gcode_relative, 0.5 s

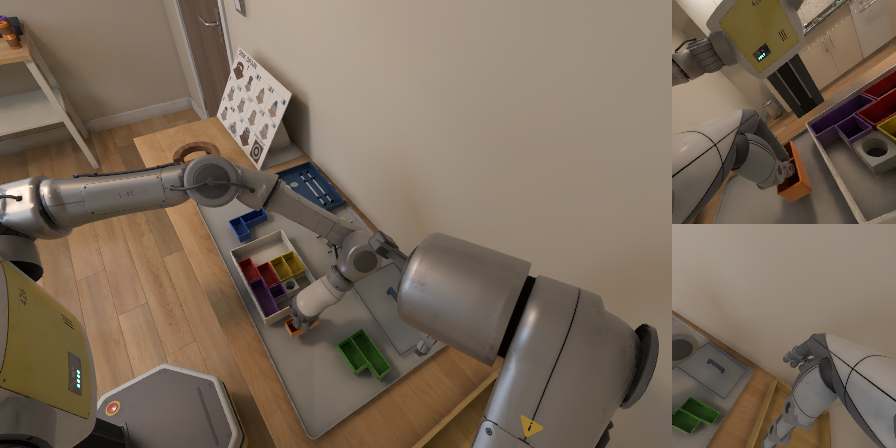R 644 -341 388, 0 0 -100, 100 0 0, 104, tips 9 -10 133, 25 112 135, 7 113 135, -11 113 131. L 532 -107 59, -17 -1 -98, 98 6 -17, 0, tips 17 -44 134, 18 -56 135, 7 -47 70, -11 -45 62. Base. Camera 386 -401 802, 39 52 -76, 84 -54 6

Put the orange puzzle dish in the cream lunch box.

T1 G91 G1 X0.0 Y0.3 Z0.1
T2 G91 G1 X-12.4 Y101.3 Z32.2 A0.4 B0.2 C0.0 S0.0
T2 M100 (middle) 0.0 -0.7 -0.9
T2 M100 (ring) -0.5 -1.1 -0.5
